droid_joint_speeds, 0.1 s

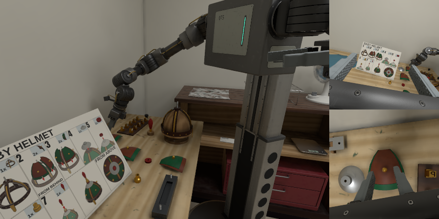R joints 50 36 -71 79 -59 -51 -39, 587 -325 82, 37 -20 -91, -47 -89 0, 40. L joints 86 129 -107 144 0 20 -109, 315 399 496, 80 -58 -14, -58 -81 -1, 110. Torso joints 913. Base. Camera 667 687 524, -34 -88 -33, -93 35 1

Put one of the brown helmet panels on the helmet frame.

[-0.04, -0.05, -0.12, -0.26, 0.37, 0.12, -0.28, 0.64, 0.00, 0.02, 0.00, 0.01, 0.00, 0.01, -0.01, 0.00, 0.000, 0.000, 0.000, 0.00]
